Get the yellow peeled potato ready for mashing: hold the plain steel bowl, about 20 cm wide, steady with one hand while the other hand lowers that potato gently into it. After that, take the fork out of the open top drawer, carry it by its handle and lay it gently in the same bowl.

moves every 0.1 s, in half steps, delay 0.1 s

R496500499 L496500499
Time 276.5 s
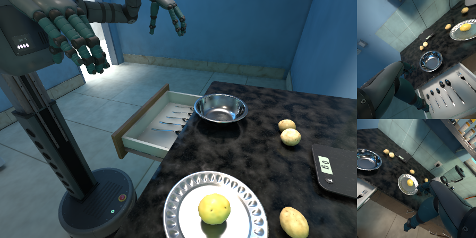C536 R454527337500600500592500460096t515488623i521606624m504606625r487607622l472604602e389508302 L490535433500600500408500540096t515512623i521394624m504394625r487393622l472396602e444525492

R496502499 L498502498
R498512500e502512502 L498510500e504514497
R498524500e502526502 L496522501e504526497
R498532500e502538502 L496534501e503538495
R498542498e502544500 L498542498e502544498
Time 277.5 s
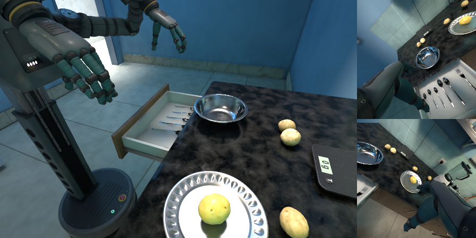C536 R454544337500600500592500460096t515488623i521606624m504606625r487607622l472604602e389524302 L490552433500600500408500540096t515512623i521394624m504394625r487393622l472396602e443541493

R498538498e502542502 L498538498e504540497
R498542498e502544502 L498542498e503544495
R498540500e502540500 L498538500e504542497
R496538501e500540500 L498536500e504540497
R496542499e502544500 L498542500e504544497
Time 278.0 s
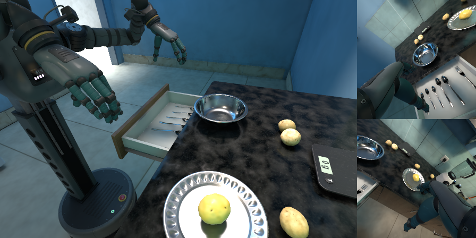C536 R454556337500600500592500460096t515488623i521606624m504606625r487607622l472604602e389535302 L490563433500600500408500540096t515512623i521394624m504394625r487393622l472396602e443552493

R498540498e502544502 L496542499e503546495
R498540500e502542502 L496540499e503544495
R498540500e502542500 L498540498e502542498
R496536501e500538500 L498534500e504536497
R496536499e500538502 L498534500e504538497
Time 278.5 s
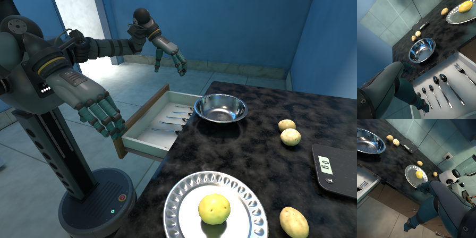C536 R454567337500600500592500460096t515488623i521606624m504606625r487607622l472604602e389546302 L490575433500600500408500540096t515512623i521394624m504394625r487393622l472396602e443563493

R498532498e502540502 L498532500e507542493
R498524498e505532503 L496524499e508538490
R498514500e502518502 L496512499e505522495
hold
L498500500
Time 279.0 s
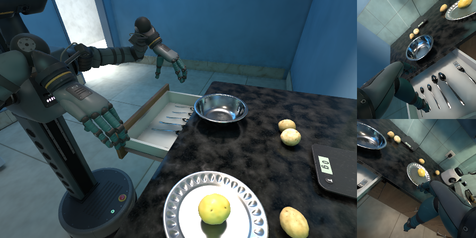C536 R454572337500600500592500460096t515488623i521606624m504606625r487607622l472604602e389553303 L490580433500600500408500540096t515512623i521394624m504394625r487393622l472396602e444570492

hold
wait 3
Li501500500r500508501l500501501
Li502500500m501500500r500538496l502520507
Lm502500500r502562471l505552498
Lr503551451l507561471
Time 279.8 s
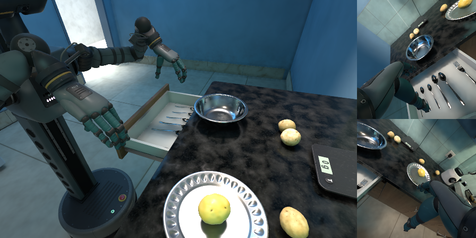C536 R454572337500600500592500460096t515488623i521606624m504606625r487607622l472604602e389553303 L490580433500600500408500540096t515512623i523395624m505394625r487422620l473410608e444570492

Li501500500r503523453l505538452
Ll502511465
Ll500499484
Lr500500498
R503498495502502498500t500504501i500496501m500495500r500495500l500497502 L500498500500502498500t500495501i500509501m500506500r500500499
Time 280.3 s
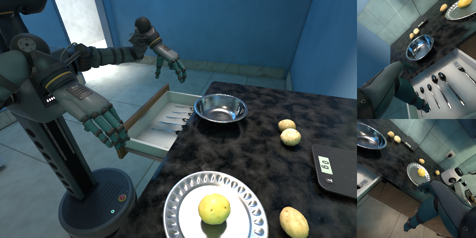C536 R454572337500600500592500460096t515488623i521606624m504606625r487607622l472604602e389553302 L490580433500600500408500540096t515512623i524395624m506394625r490460567l479461561e444570492

R512498489501504496500t500511503i500494502m500497501 L506496499497504496500t500489501i500514501m500511500l500500499
R527500480502506491500t500501500i500497501m500499500r500499500l500499501 L514496499495506493500t500488501i500513500m500512500
R544500473505508487500t500499500m500498500r500499500l500499500 L523494502490510490500t500487500i500511500m500512500
R560498462509514482500t500498499 L531492502487514484500t500488500i500512500m500512500
R573498455510518478500r500499500 L539490500484518481500t500487500i500512500m500512500
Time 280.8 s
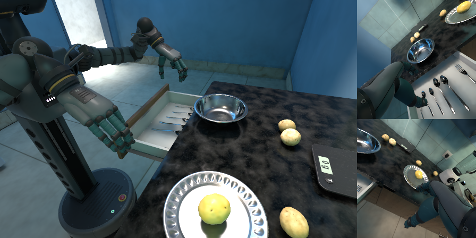C536 R462572332508600503589494455095t515492624i521601626m504602626r488602622l472600605e389555303 L494579432506600494411508545070t515496624i524413625m506410625r490460566l478461560e442571495

R580498449509518474500 L543490500484520481500t500488500i500505500m500512500
R581498447509518474500 L545488501482520479500t500496500i500505500m500505500
R583498447511520473500 L545488501481520477500t500497500m500505500
R584498449511520473500 L545488501482522479500t500497500
R582498449511518473500 L545492499482522479500t500493499i500503499m500505499r500500499l501500499
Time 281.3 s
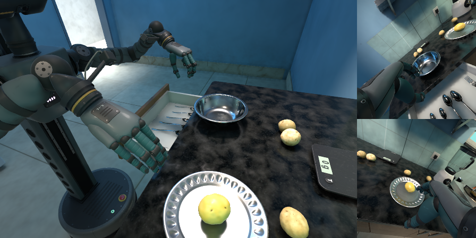C536 R488571316533594509575479437093t515493624i521601626m504601626r488602622l473598606e395558305 L509576431522594472427535559044t515484624i524425625m506424625r490460566l478461560e439574496

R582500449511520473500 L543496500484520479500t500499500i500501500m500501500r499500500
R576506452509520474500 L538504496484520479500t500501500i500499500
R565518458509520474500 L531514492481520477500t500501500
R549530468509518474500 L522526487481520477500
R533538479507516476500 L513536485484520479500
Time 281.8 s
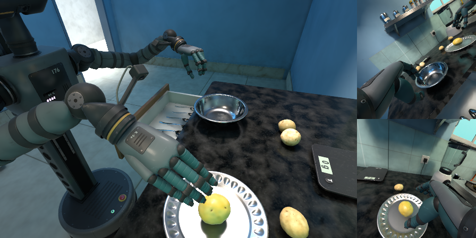C536 R508575304555583509557470423093t515493624i521601626m504601626r488602622l473598606e402563311 L520578429532581451448558563042t515481624i524425625m506425625r490460566l479461559e440583491

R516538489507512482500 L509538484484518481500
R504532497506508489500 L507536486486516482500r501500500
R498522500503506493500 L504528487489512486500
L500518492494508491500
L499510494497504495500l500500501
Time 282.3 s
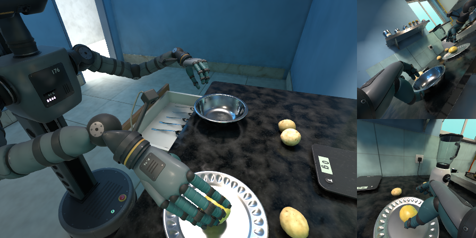C536 R511582302564577507548468418093t515493624i521601626m504601626r488602622l473598606e402569312 L522586425535570438465571561041t515481624i524424625m506425625r490460566l479461559e440594484

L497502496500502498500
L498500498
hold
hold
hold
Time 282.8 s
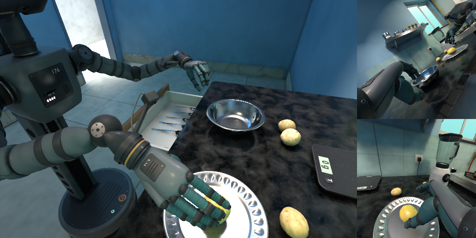C536 R511582302564577507548468418093t515493624i521601626m504601626r488602622l473598606e402569312 L523587425534569437467572561041t515481624i524424625m506425625r491460566l479461560e440594483

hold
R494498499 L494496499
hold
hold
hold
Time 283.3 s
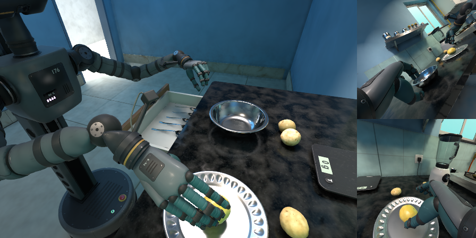C536 R511582302564577507548468419093t515493624i521601626m504601626r488602622l473598606e402569312 L522587425535569437467572561041t515481624i524424625m506425625r491460566l479461560e440594483

L504500489500498500500
L511500475500496500500
L522500457500492500500
L531504443500488500500
L536510438500488498500
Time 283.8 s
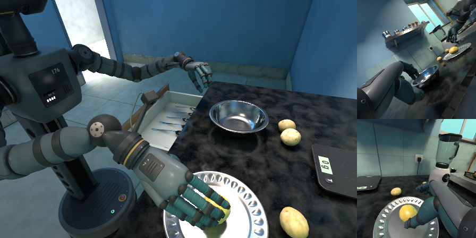C536 R511582302564577507548468418093t515493624i521601626m504601626r488602622l473598606e402569312 L528587416538570439463572559041t515481624i524424625m506425625r491460566l479461560e444594478

L536514438500488498500
L530520447500492500500
L524526458500494500500
L519526472
L512524479
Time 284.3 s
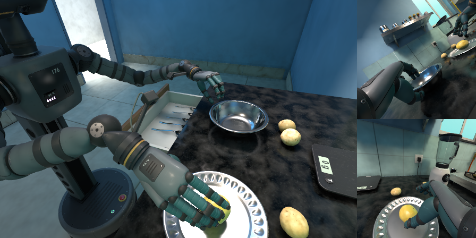C536 R511582302564577507548468418093t515493624i521601626m504601626r488602622l473598606e402569312 L535593403542570442459572557041t515481624i524424625m506425625r491460566l479461560e448596467

L507516486
L504510489
hold
hold
L496498501
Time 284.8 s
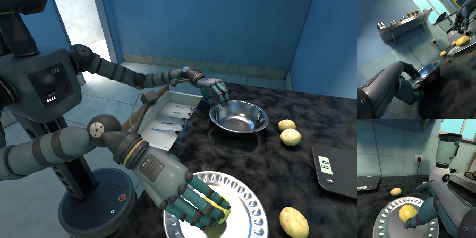C536 R511582302564577507548468418093t515493624i521601626m504601626r488602622l473598606e402569312 L538596400542569442459572556041t515481624i524424625m506425625r491460566l479461560e449596464

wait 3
Lt500496500i500504500m500505500
hold
Lt500496500i500504500m500505500
Lt500497500i500504500m500505500
Lt500497500i500504500m500505500
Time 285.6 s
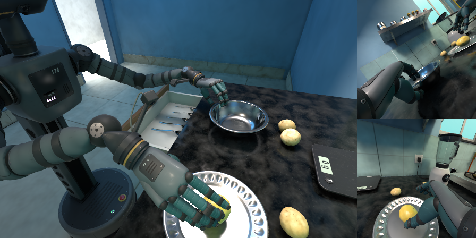C536 R511582302564577507548468418093t515493624i521601626m504601626r488602622l473598606e402569312 L538597401542569442459572556032t515477624i524429625m506431625r491460566l479461560e449596464

Lt500497500i500504500m501505500
Lt500497500i500504500m501505500
Lt500497500i500504500m500505500
Lt499497500i500504500m500505500
Lt499496500i500504500m500505500
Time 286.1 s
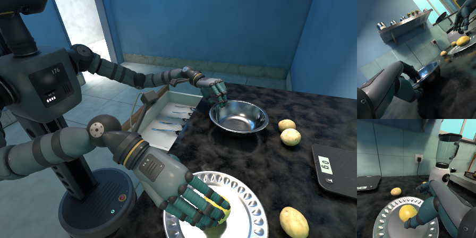C536 R511582302564577507548468418093t515493624i521601626m504601626r488602622l473598606e402569312 L538597401542569442459572556020t516473624i524436625m506439625r491460566l479461560e449596464

Lt500496500i500504500m500505500
Lt500496500i500505500m500506500
Lt500496500i500505500m500506500
Lt500496500i500505500
Lt500496500i500505500m500500499
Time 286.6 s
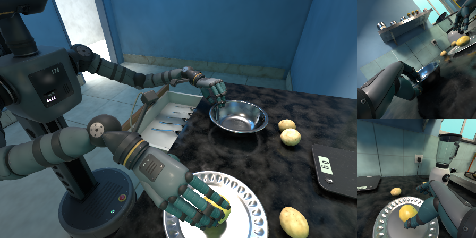C536 R511582302564577507548468418093t515493624i521601626m504601626r488602622l473598606e402569312 L538596400542569442459572556007t515467624i524443625m507446626r491460566l479461560e449596464

Lt500496500i500505500
Lt500496500i500505500
Lt501493498i499503499m499506498l500500499
Lt503477490i497511494m498514493r499500498l500500498
Lt505463479i495519489m498520488r500500497l501500497
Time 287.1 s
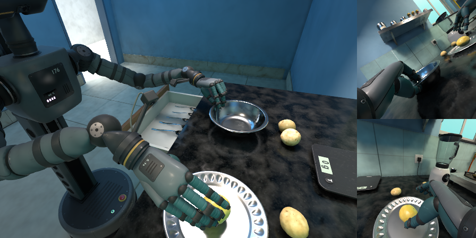C536 R511582302564577507548468418093t515493624i521601626m504601626r488602622l473598606e402569312 L538597401542570442459572556000t515462624i524448625m505447625r490460566l479461559e449596464

Lt506461476i495520489m499521486r500500497
Lm500522486r500500497l501499497
Lt506463478i495521489r500500497
Lr500500497l500500498
Lr500500497l500500498
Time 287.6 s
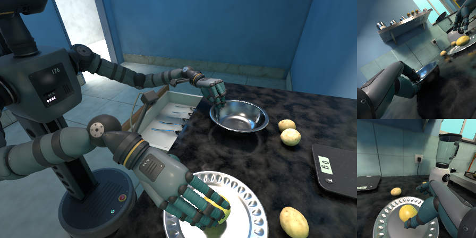C536 R511582302564577507548468418093t515493624i521601626m504601626r488602622l473598606e402569312 L538597401542570442459572557000t515459623i524448625m506447625r490460561l479460555e449596464

R498500498 L496494499
R498504498 L493490497r500499497l500499498
R500510502 L489488494500504500500
R500514502 L482486491500508500500
R502518502 L473482485500512498500r499499499l500499499
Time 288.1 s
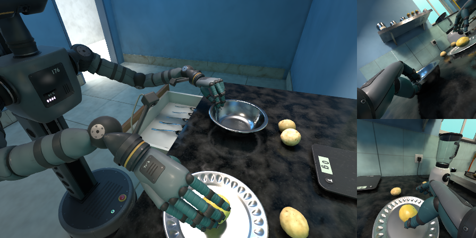C536 R511584302564577507548468418093t515493624i521601626m504601626r488602622l473598606e402570312 L536595400540570441460571558000t515460623i524448625m506448625r491459557l479460552e449596464

R505522503 L463480479498518498500
R507526503 L456484474498524500500
R507528503 L449488467500528498500t505464478r500498499
R506528501 L444492464500530498500e505498493
R507526503 L444498466498530500500
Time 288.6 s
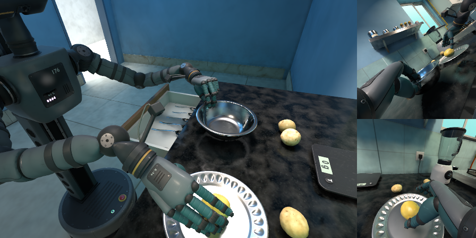C536 R514591302564577507548468419093t515493624i521601626m504601626r488602622l473598606e404572314 L525592393528570434473572564000t515460623i524448625m506448625r490458556l478459551e449596464

R507526503 L449502469498526500500
R507526503 L456508472500520500500
R504524501 L465512480500516500500
R502520502 L475512487498510500500
R502514502 L484514491498506500500
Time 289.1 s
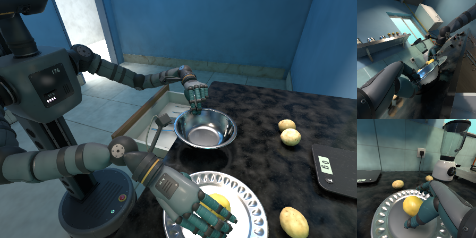C536 R516598303564577507548468418093t515493624i521601626m504601626r488602622l473598606e406575317 L513594386514570430487572568000t515460623i524448625m506448625r490457556l478459551e449598462

R500510502 L491512496
R498506502 L496510499
R498502500 L496506501
hold
hold
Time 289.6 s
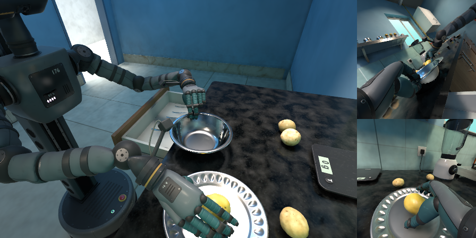C536 R517600303564577507548468418093t515493624i521601626m504601626r488602622l473598606e406575318 L511597385513569429488572568000t515459623i524448625m506448625r490457556l478459551e448599462

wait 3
L498500500
hold
hold
Rt500504501m500498500r500497500l500496502 Lt504467482i494519490m498520487
Rt500507501i500499500m500496500r500495500l500494503 Lt502474487i495516492m498517489l500499499
R496498501t500506500m500496499r500495500 Lt501481491i496512494m499514492
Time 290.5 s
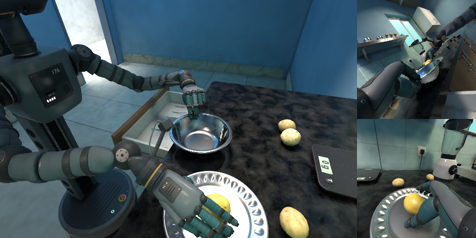C536 R517600303564577507548468418088t515496625i521600626m504599626r488599622l473594607e406575318 L511597385513569429488572568000t516460623i526449625m507448625r490457556l478458551e448599462

Rm500496500r500495500l500496502 Lt500484494i495510496m499512494
Rt500503500m500495500r500495500l500496501 Lt500486495i495508497m500511494
Rt500505500m500495500r500495500l500496501 Lt500488496i497507497m501510495
Ri500508498m500495500r500495500l500497500 Lt500489496m498509495
Rt500504500m500495500r500495500l499500499 Lt500490497i499506498m498508496
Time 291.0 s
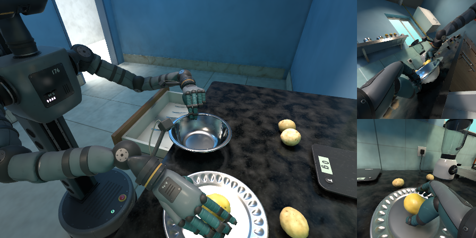C536 R517600303564577507548468418076t515504625i521597627m504592625r488591622l473584611e406575318 L511597385513569429488572568000t514462623i522449625m507448625r490457556l478458550e448599462

Rt500504500m500495500r500495500l499502499 Lt501490497i500505498
Rt500504500m500495500r500495500l499503498 Lt501491497
Rt500504500m500495500r500495500l499504498
Rt500504500m500495500r500495500l499506498
Rt500504500m500495500r500495500l499508498 Lt501492497
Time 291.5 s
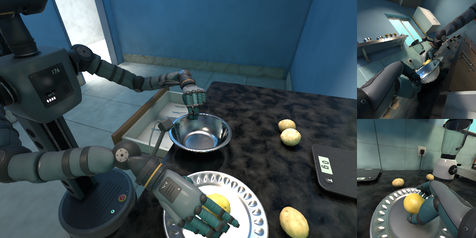C536 R517600303564577507548468418069t515509625i521603625m504583625r488583622l473583611e406575318 L511597385513569429488572568000t514462624i524449625m506448626r490457556l478458550e448599462

Rt500504500m500495500r500495500 Li498504498
Rt499500500m499500500r500507500 Lm499507496
Rt500504500i500498501m500499500
Rt500509499i500495501m500498499 Lt501492498
Rt501511499i500495501m500497499
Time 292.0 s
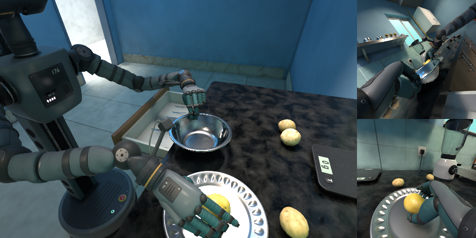C536 R517600303564577507548468418064t515513624i521599626m504583625r488588622l472590609e406575318 L511597385513569429488572568000t514462623i523448625m505448625r490457556l478458550e448599462

Ri500497501m500496499
Rt500509499i500497501m501492499r500498500
Rm501491499
hold
Ri500499500
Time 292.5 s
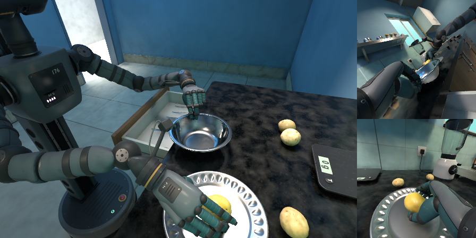C536 R517600303564577507548468418060t516514624i521595627m504583625r488586622l472590609e406575318 L511597385513569429488572568000t514462624i523448625m505448625r490457556l478458550e448599462

hold
Rr500499500
hold
hold
R496496503
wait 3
R496486501500496498500
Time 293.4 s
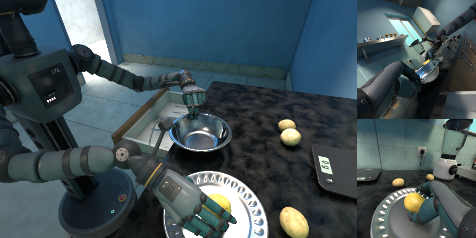C536 R517600303564577507548468418060t516514624i521595627m504583626r488585622l472590609e406575318 L511597385513569429488572568000t514462624i523448625m505448625r490457556l478458550e448599462

R496470503500492498500
R495448507500486500500
R497434515500480500500 Li500504499m500508496
R496430529500476500500
R495438548500474500500
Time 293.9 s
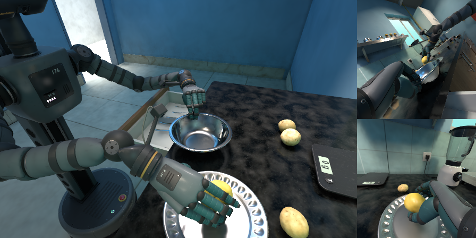C536 R517586307562577517560468427060t516514624i521595627m504583626r488585622l472590609e405569315 L511597385513569429488572568000t514462624i523448625m506448626r490457556l478458550e448599462

R494456573500472500500
R493474589500470500500
R493488599500470500500e513508514
R494492605502472500500
R495494607502472500500t499508499
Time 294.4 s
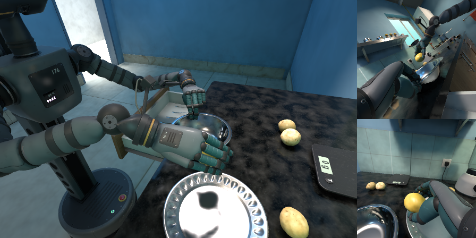C536 R517579335554576535579468447060t516514624i521595627m504583626r488585622l472590609e407568316 L511597385513569429488572568000t514462624i524448625m506448626r490457556l478458550e448599462

R494494605500472500500
R494498605500472500500
R494502603500474500500
R493508589500480500500
R494514573502486500500
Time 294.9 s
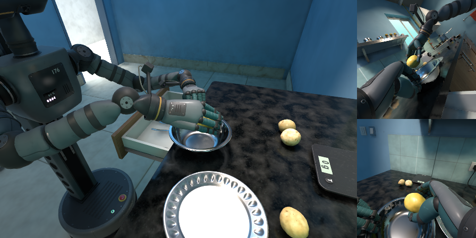C536 R517580360546577545588468466060t515514624i521595627m504583626r488585622l472590609e412568322 L511597385513569429488572568000t514462624i524448625m506448626r490457556l478458550e448599462

R493516548
R496512529500498498500
R496508513
hold
R496498499
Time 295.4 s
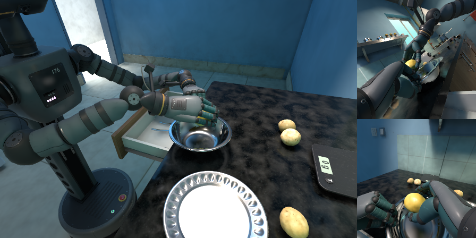C536 R517583368545576547589467468060t515514624i521595627m504583626r488585622l472590609e413570325 L511597385513569429488572568000t514462624i524448625m506448626r490457556l478458550e448599462

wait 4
R495498497
hold
hold
hold
R498508498
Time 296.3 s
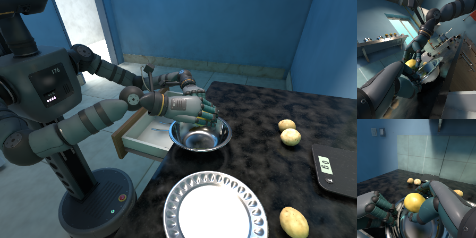C536 R517583368545576547589467468060t515514624i521595627m504583626r488585622l472590609e413570325 L511597385513569429488572568000t514462624i524448625m506448626r490457556l478458550e448599462

R496520499
R496538499
R496548499
R498548498
R496540501
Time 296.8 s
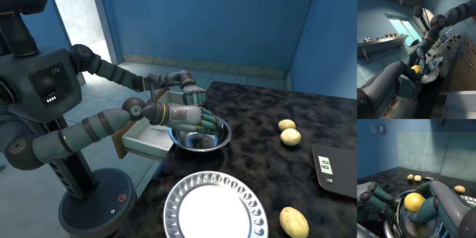C536 R517594367545576546589467468060t515514624i521595627m504583626r488585622l472590609e412576325 L511597385513569429488572568000t514462624i524448625m506448626r490457556l478458550e448599462

R496530501
R496522499
R496514499
R496508499
hold
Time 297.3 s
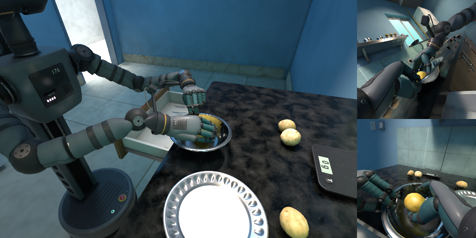C536 R516600368545576547589467468060t515514624i521595627m504583626r488585622l472590609e411579326 L511597385513569429488572568000t514462624i524448625m506448626r490457556l478458550e448599462

hold
R498500500t500506500m500493499
Rt500502500m500498500
Rt500499500m500501500r500501500
Rt500499500i500502500m500502500r500502500l500501499
Rt500498500i500503500m500502500r500503500l500502499
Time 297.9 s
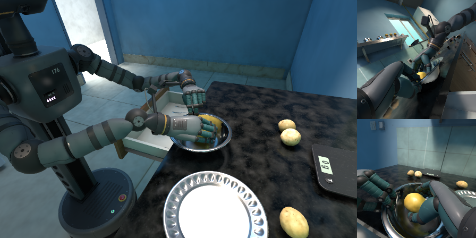C536 R517600368545576547589467468063t515512624i521596627m504585626r488586622l472590609e412579326 L511597385513569429488572568000t514462624i524448625m506448626r490457556l478458550e448599462

Rt500498500i500503500m500502500r500503500l500504499
Rt500493500i500503499m500506500r500507500l499507497
Rt500489500i500506498m500508500l499505498
Rt500491500l500502499
hold
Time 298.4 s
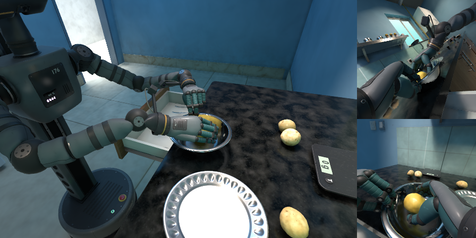C536 R517600368545576547589467468079t515503624i521602625m504592626r488593622l472595607e412579326 L511597385513569429488572568000t514462624i524448625m506448626r490457556l478458550e448599462

Ri500499500
Ri500498501l500499501
Ri500497500
Ri500496500l500501500
Ri500496500l500501500
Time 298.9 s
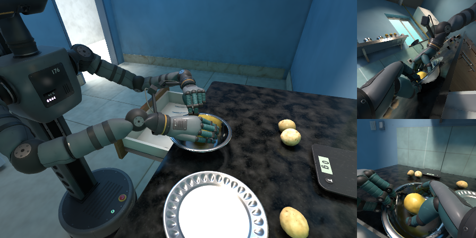C536 R517600368545576547589467468081t515500624i521599625m504594626r488594622l472595607e412579326 L511597385513569429488572568000t514462624i524448625m506448626r490457556l478458550e448599462

R496496499i500497500 L498500500t502494498i499503498m500506496
R493488497i500496500 Lt501498500i500501500m500502499
R491476494i500496500 Lt500501500i500499500m500499500
R485456487 Lt500502500i500499500
R482442483 Lt500502500i500499500m499499500
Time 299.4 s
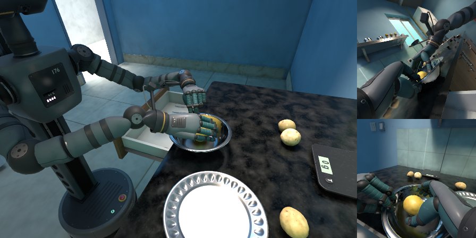C536 R515595366545576547589467468079t515500624i521593625m504594626r488594622l472595607e411576323 L512597385513569429488572568003t515463624i524446625m506445626r490457556l478458550e448599462

R482434481 Lt500503500i500498500m499499499
R482436483 L496498501t500506500i500493500m500494499r500501501l500501501
R485450487 L495488507t500511501i500487500m500485499r500501502l501503503
R488468492 L493478516t500514500i500484500m500483499r500502506l501503505
R493484495 L491460528t500509500m500489500r500501504l501501506
